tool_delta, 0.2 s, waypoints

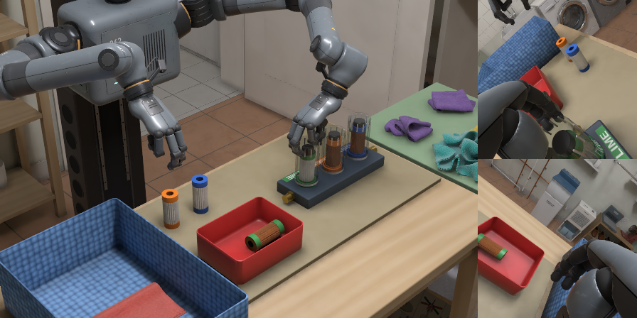R -162 912 1439, 0 100 0, 65 0 -76, 49, tips 17 14 123, 26 79 125, 6 80 125, -13 40 67. L 160 1006 1631, 0 100 0, 78 0 63, 50, tips 16 -13 123, 26 -79 125, 6 -79 125, -14 -43 57. Base. Camera 1990, 0 54 84, 100 1 0

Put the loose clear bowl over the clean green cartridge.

R500500500t500500500i500500500r500500500 L500501500500500551485t503479497i499512499m500513497r500500500 B500500500
